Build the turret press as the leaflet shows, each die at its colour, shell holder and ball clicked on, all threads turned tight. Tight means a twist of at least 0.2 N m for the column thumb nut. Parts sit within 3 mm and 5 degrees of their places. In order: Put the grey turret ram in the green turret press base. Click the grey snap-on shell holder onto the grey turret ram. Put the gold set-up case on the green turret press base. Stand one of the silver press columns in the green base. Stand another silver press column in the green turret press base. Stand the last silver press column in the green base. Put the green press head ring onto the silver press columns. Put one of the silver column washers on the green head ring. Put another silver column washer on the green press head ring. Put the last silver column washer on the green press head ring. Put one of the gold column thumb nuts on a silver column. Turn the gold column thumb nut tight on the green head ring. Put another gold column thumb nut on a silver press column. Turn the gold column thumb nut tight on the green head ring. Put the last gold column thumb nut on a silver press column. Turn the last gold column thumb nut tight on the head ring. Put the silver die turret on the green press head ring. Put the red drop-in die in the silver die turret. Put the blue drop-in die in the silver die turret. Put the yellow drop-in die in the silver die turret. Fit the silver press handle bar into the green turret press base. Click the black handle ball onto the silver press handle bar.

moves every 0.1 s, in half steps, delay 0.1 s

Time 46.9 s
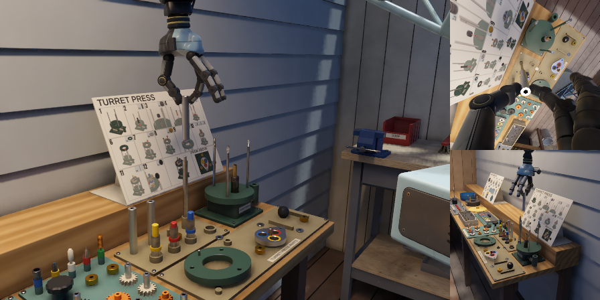C514 R475530516508600498597492477012t500482675i530595676m500517677r470598675e520450414

R553490600500496500500e542542588
R551502594
R546512587500496503500
R537520572
R528524552501498502500
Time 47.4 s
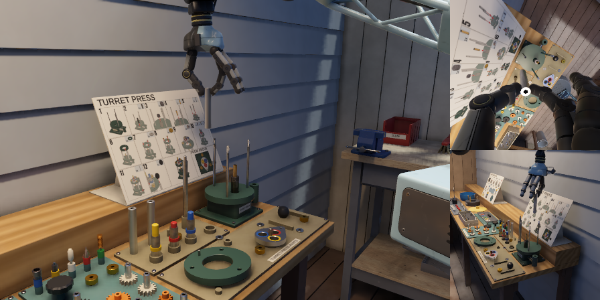C514 R489528541508600498598492480012t500482675i530595676m500517677r470598675e532462438

R514524529
R505518511
R501512502
R499506498
R499504498
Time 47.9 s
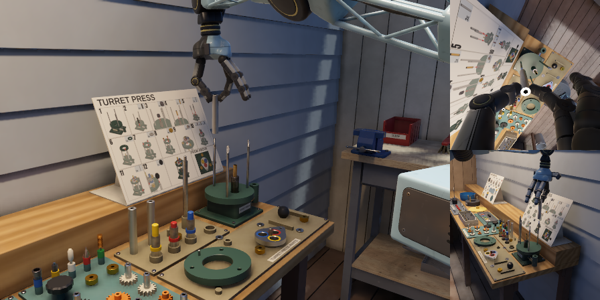C514 R493534549508600498598492481012t500482675i530595676m500517677r470598675e537468445

R500504500
hold
hold
hold
R502506499
R503514500
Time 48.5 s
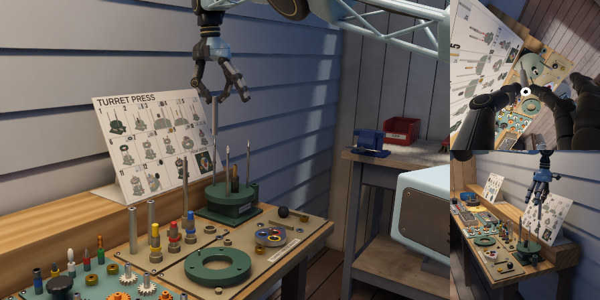C514 R493534549507600499598492481012t500482675i530595676m500517677r470598675e536468445

R500516500
R498514501
R500512500
R503510500
hold
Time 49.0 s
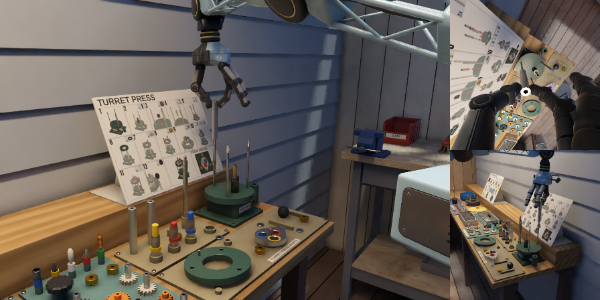C514 R493538549507600498598492481012t500482675i530595676m500517677r470598675e536469445

R500500500
hold
hold
R502512499
R502528499
R500546500
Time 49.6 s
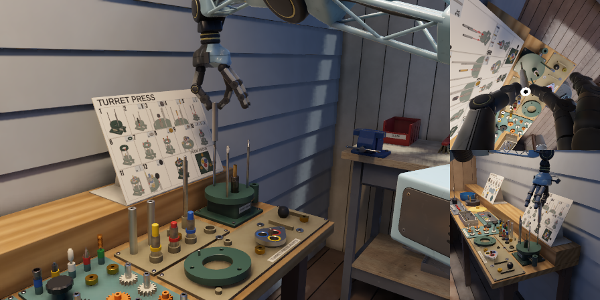C514 R493540549507600499598493481012t500482675i530595676m500517677r470598675e535469444

R498558501
R500576500
R500582500e482532496
R500578500
R502578499
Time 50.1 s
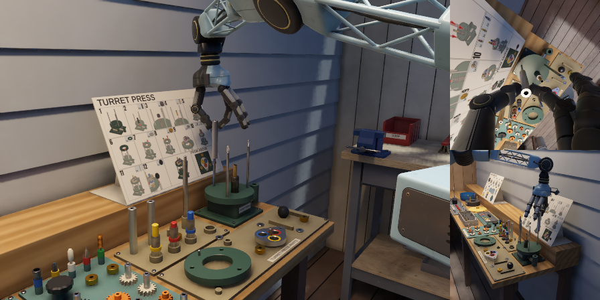C514 R493557549507600498598492481012t500482675i530595676m500517677r470598675e532475444

R501572502
R500562500
R502544499
R502534499
R500520500
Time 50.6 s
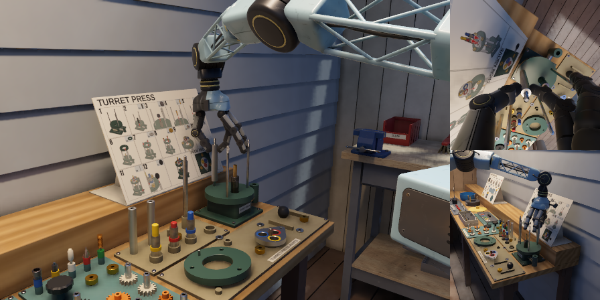C514 R493574549507600498598492481012t500482675i530595676m500517677r470598675e530483445

R500510500
R502502499
R502500499
hold
hold
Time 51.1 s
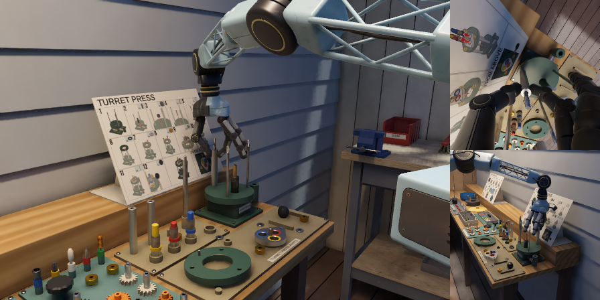C514 R493578549507600498598492481012t500482675i530595676m500517677r470598675e530485445

R500496500
R500492500
R501488502
R500486500
hold
hold
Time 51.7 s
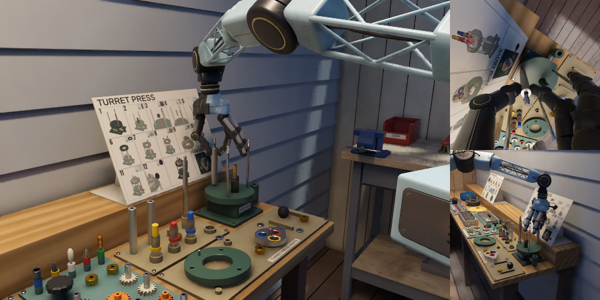C514 R493576549507600499598492481012t500482675i530595676m500517677r470598675e530484445

hold
R500508500
R502516499
R502518499
R500510500
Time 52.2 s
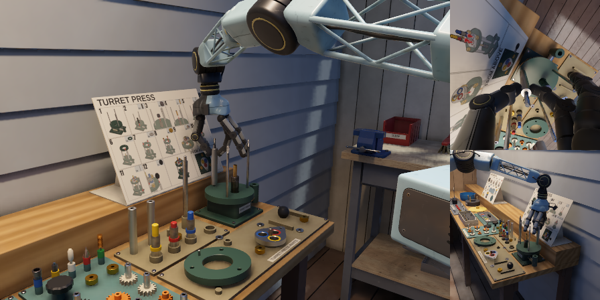C514 R493577549507600498598492481012t500482675i530595676m500517677r470598675e530484445

R501504502
Rt500520491m500467483r500499500
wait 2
R500502500t500510496m500482493
Rt500501500m500499500
Rt500499500m500501500
hold
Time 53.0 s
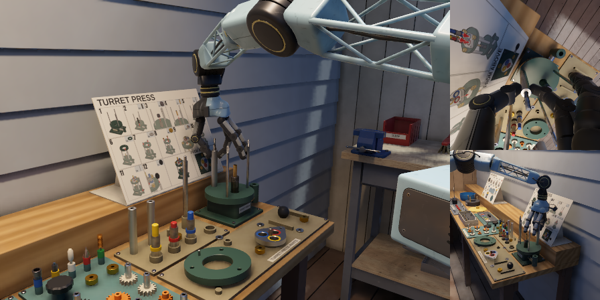C514 R493578549507600499598492481014t500481675i530595676m500519678r470597675e530485445

Rt500499500
R502498499t500499500m500500499
R502482499t500495500i500502499m500504500r500502499
R500462500t500490500i500515492m500508500r500514492
R500438500t500490500i500517491r500517490
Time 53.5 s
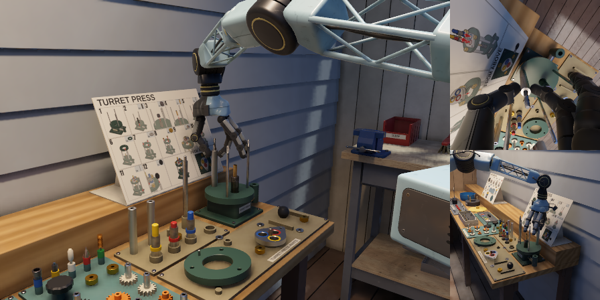C514 R493576549507600499598492481020t500478675i530596675m500521677r470598675e530484445

R500426500t500494500i500516490m500504500r500516490
R500426500i500515489r500515489e505472496
R500434497i500513490r500512491e502476496
R491454484498498501500
R481468467i500505496r500504496
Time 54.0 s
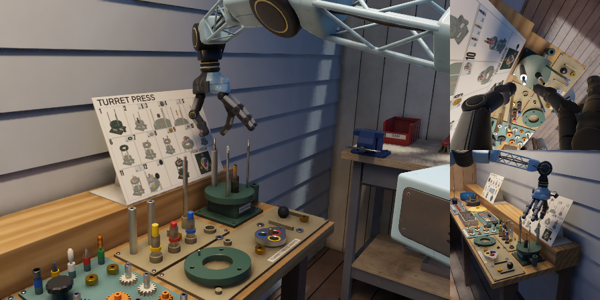C514 R493558548507600499598493481033t500471675i530621660m500527678r470622659e531476443

R469482444
R457492425r500501499
R452500414500498497500i500501499r500505496
R450506411r500505496
R448514409499498498500e457478425
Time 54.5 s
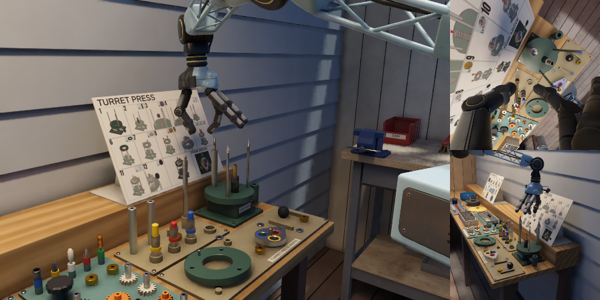C514 R483556531507600499598493483033t500471675i530624657m500527678r470624658e523465429

R450518408
R448522409500498500500
R448524409500496500500
R451530409
R452536414499498498500
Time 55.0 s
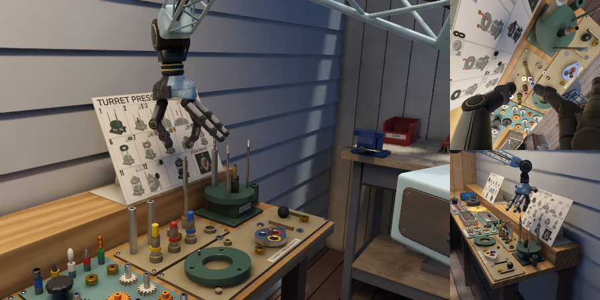C514 R469561506507600499599493485033t500471675i530625657m500527678r470624658e513459410

R452542417
R455548421500498500500e472514444
R462556431
R470558442
R481554464
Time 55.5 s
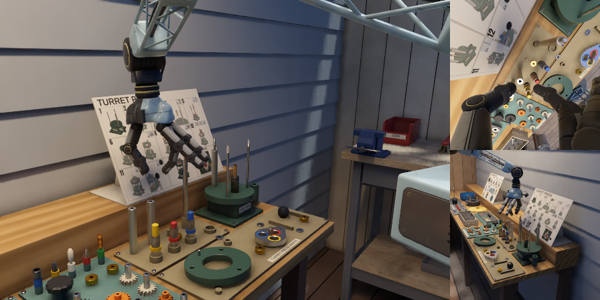C514 R457574486507600499599492486033t500471675i530625657m500527678r470623658e506461395

R490544483
R496532495
R500520500
R502510499
R502506499
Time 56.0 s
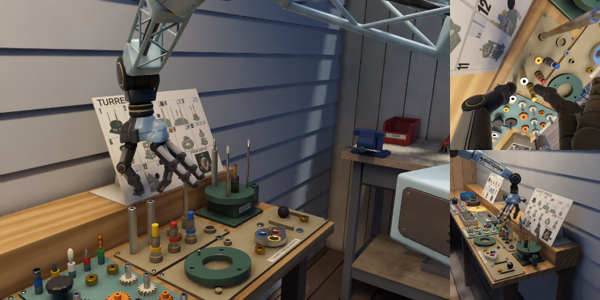C514 R455584482507600499599492486033t500471675i530625657m500527678r470623658e503466393

R500504500
hold
hold
hold
R503520500
R503540500500498500500
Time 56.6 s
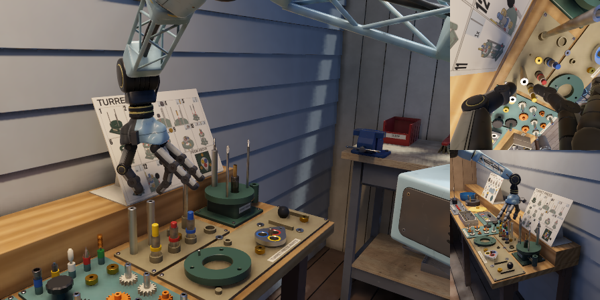C514 R455584482507600499599493486033t500471675i530625657m500527678r470623658e503466393

R501546502
R501538502
R501524502
R500512500
R500504500
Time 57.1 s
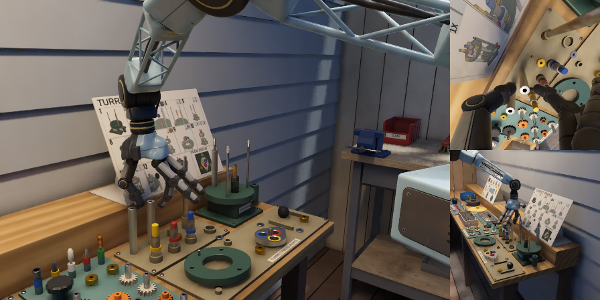C514 R455594482508600499599492487033t500471675i530625657m500527678r470623658e502472395

hold
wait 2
Rt500503500m500497500
Rt500504500m500496500
hold
Rt500504500m500496500
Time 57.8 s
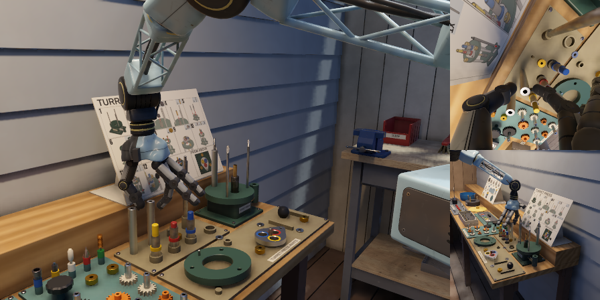C514 R455595482507600499599493487029t500472675i530625657m500525678r470623658e502472395

Rt500504500m500496500
Rt500504500m500496500
Rt500504500m500496500
Rt500504500m500496500
Rt500504500m500496500
Rt500502499m500495498r500501499
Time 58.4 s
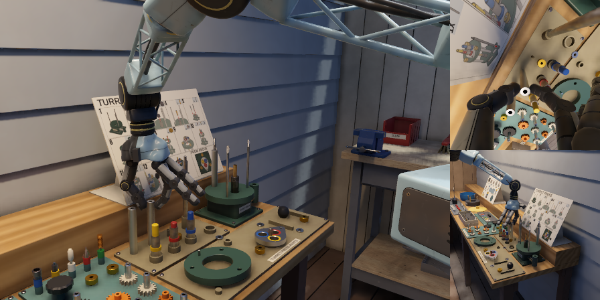C514 R455595482507600499599493487016t500479676i530625657m500519678r470623658e502472395

Rt500510496i500494505m500483493r500498502
Rt500518492i500493506m500471486r500494505
R500490500t500521491i500493506m500469484r500491507
R500472500t500521490i500492506m500469484r500491507
R500448500t500521491i500492506r500492506e503478488
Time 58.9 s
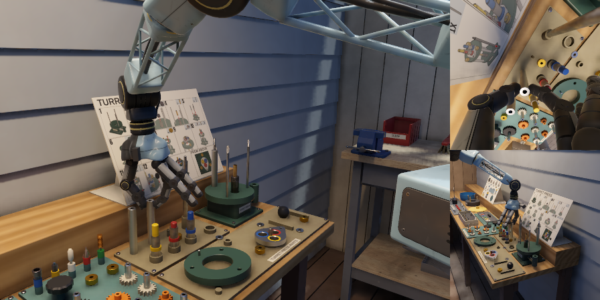C514 R455593482507600499599493487012t500480675i530618663m500516677r470616664e502472395

R503428500i500492506r500492505
R503412500i500492505r500492505
R505398504i500492505r500493504
R510394510i500492505r500493504
R519398519499500498500i500492505r500493504
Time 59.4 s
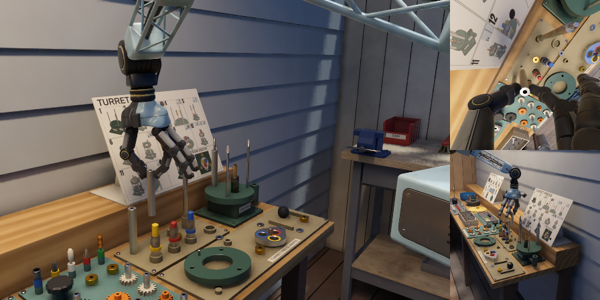C514 R456571483507600499599493487012t500481675i530606671m500516677r470605671e505461392

R532404531
R542410541r500496502e523462515
R551420549
R556430556
R563438563r500498501
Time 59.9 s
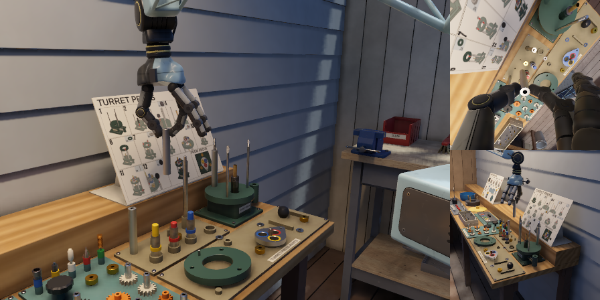C514 R466548493507600499599492487012t500481675i530599675m500516677r470598675e512448394

R567446568
R569454568500502500500
R571462570
R572466571
R574472575e528500549
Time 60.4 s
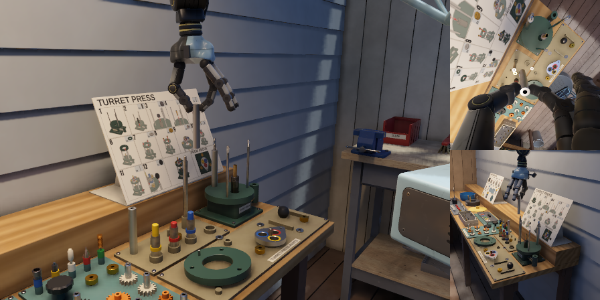C514 R484535511507600498599493486012t500481675i530599675m500516677r470597676e521442406

R575478576e527506550
R576484573
R576486573
R577490575
R573496573
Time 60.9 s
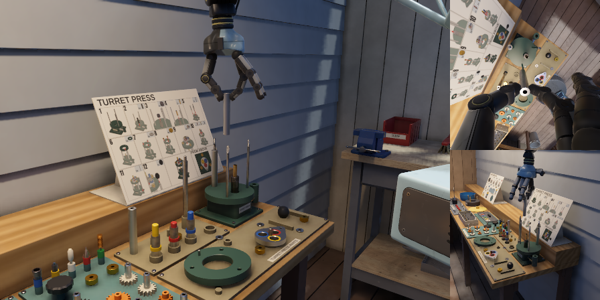C514 R504530530507600498599492486012t500481675i530599675m500516677r470597676e529443420

R568504567
R557508555
R541514539
R525516524
R510514510e495512504
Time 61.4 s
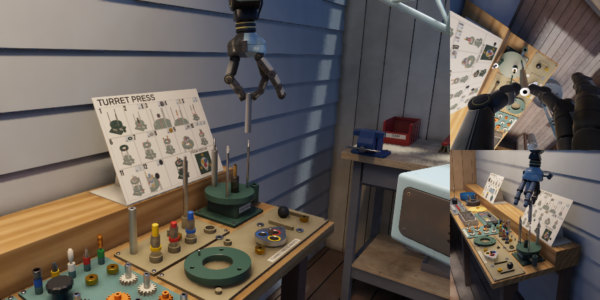C514 R519532545507600498599492486012t500481675i530599675m500516677r470597676e537448434

R501512502e490510497
R496510498e495504496
R500504500
R503502500
hold
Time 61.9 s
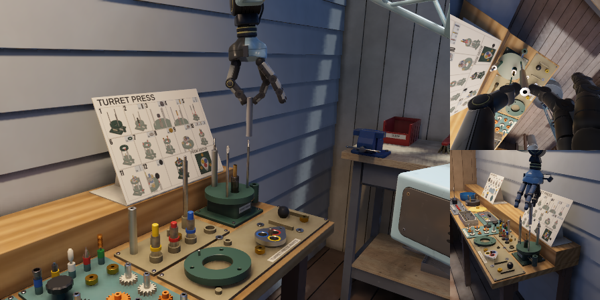C514 R520535546507600499599492486012t500481675i530599675m500516677r470597676e537450434

hold
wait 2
R500504500501502502500
R499510498
R499514498
R500514500
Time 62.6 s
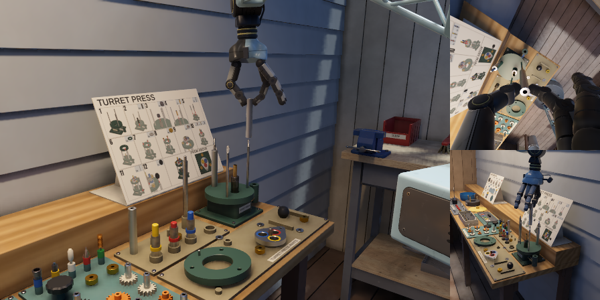C514 R520536546507600499599493485012t500481675i530599675m500516677r470597676e536450434

R501510502
R502508499
hold
hold
hold
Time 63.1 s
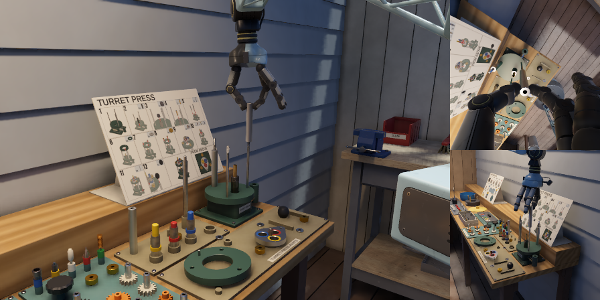C514 R520539545507600499599493485012t500481675i530599675m500516677r470597676e536450434

hold
R500512500
R500528500
R500546500
R501558502
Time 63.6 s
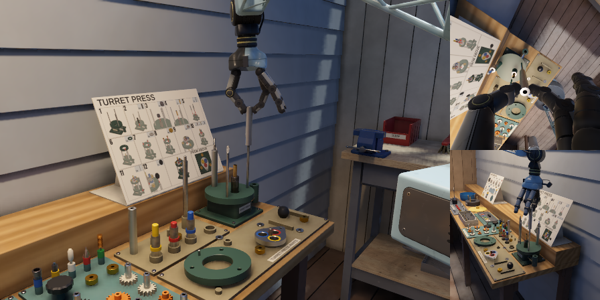C514 R520543545507600499599493485012t500481675i530599675m500516677r470597676e535451434

R502574499
R502590499
R501594502
R500580500e486538508
R502568499e488536507
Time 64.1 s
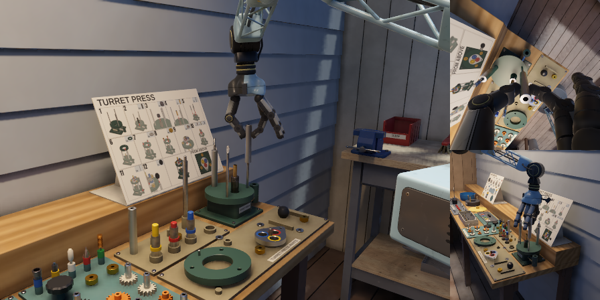C514 R520563546507600499599493485012t500481675i530599675m500516677r470597676e533459437

R500562500e490532507
R500548500
R502532499
R502518499
R500510500
